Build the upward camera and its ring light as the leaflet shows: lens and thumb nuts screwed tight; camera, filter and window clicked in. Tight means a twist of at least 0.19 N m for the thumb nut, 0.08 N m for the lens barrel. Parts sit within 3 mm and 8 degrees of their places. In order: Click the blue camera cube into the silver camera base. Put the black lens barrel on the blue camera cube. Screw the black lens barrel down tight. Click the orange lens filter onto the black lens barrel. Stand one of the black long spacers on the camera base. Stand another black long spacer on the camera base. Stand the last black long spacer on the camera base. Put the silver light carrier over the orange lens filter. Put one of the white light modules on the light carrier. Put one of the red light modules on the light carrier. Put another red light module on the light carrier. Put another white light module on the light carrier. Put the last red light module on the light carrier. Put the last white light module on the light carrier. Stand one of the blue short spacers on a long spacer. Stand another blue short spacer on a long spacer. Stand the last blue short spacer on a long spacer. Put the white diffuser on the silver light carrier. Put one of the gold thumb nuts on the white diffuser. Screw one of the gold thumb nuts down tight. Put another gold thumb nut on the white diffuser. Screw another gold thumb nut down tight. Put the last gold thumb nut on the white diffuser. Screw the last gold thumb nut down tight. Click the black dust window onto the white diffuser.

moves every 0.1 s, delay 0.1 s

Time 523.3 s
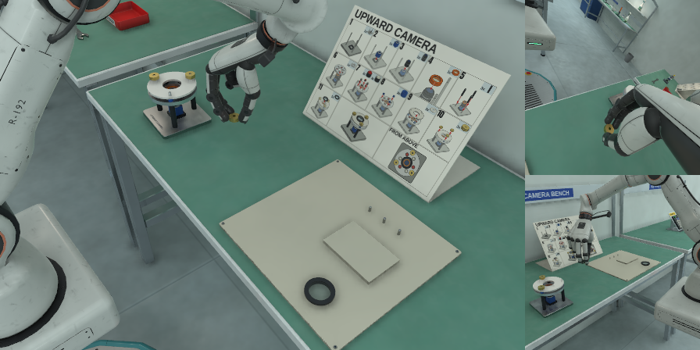C542 R478646462501600500407501537017t521547676i534586678m509585678r485560582l469559574e440547390

R455491533500485501500
R455490533500485501500
R455491532500485501500
R457491530501486501500
R461492528501487501500
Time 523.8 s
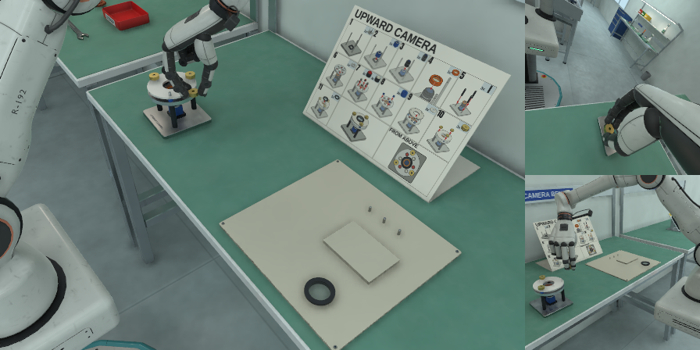C542 R453642481500600499400500509017t521547676i534586678m509585678r485560582l469559574e431551401

R468495523500488501500
R476502516500491501500
R487511508
R495512503
R499506500
